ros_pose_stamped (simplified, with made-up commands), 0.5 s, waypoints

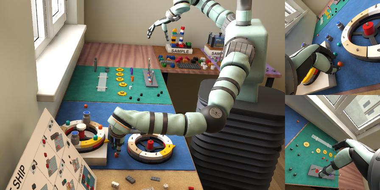R 447 -108 1056, 0 0 -100, 100 0 0, 81, tips 13 -10 103, 18 89 104, 3 90 105. L 435 522 791, 0 0 -100, -57 82 0, 25, tips 13 -20 105, 18 -58 105, 3 -58 105. Base. Camera 161 1348 1428, 21 -88 -43, -96 -26 8
right_pose: {position: {x: 0.4467, y: -0.1076, z: 1.0558}, orientation: {x: -0.707, y: -0.707, z: 0.001, w: 0.000}}
right_gripper: {position: 0.0806}
right_thumb: {thumb_x: 0.0126, thumb_y: -0.0103, thumb_z: 0.1033}
right_index: {index_x: 0.0178, index_y: 0.0890, index_z: 0.1043}
right_middle: {middle_x: 0.0034, middle_y: 0.0896, middle_z: 0.1053}
left_pose: {position: {x: 0.4349, y: 0.5217, z: 0.7914}, orientation: {x: 0.296, y: -0.955, z: 0.001, w: 0.003}}
left_gripper: {position: 0.0253}
left_thumb: {thumb_x: 0.0128, thumb_y: -0.0204, thumb_z: 0.1047}
left_index: {index_x: 0.0176, index_y: -0.0584, index_z: 0.1055}
left_middle: {middle_x: 0.0031, middle_y: -0.0582, middle_z: 0.1050}
base: {forward: 0.0000, left: 0.0000, turn_left: 0.000}

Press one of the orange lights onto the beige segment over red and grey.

right_pose: {position: {x: 0.4466, y: -0.1075, z: 1.0558}, orientation: {x: -0.707, y: -0.707, z: 0.001, w: 0.001}}
left_pose: {position: {x: 0.4345, y: 0.5213, z: 0.7696}, orientation: {x: 0.300, y: -0.954, z: 0.000, w: -0.003}}
left_gripper: {position: 0.0074}
left_thumb: {thumb_x: 0.0130, thumb_y: -0.0303, thumb_z: 0.1047}
left_index: {index_x: 0.0176, index_y: -0.0481, index_z: 0.1055}
left_middle: {middle_x: 0.0031, middle_y: -0.0498, middle_z: 0.1050}
